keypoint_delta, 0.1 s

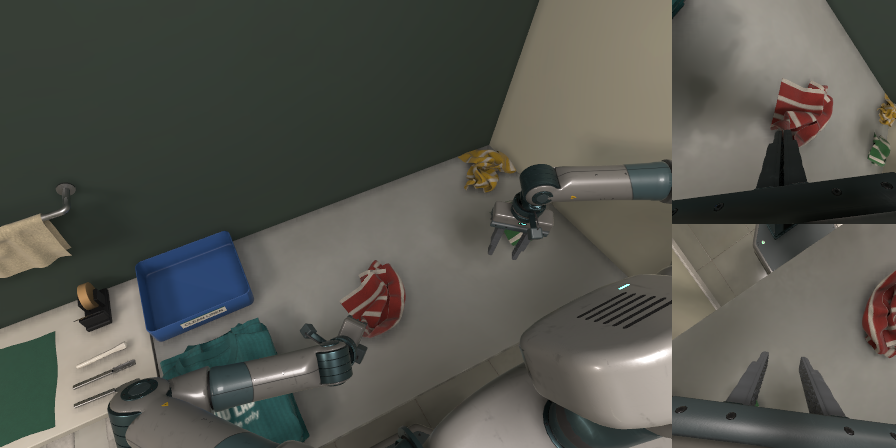R 410 909 592, -1 100 0, -96 -1 27, 49. L 20 995 410, 22 80 56, 40 -60 70, 2. Base. Camera 1119, -3 79 61, 100 4 0

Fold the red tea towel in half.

R497499498 L493515483499500500503495506 B500500500
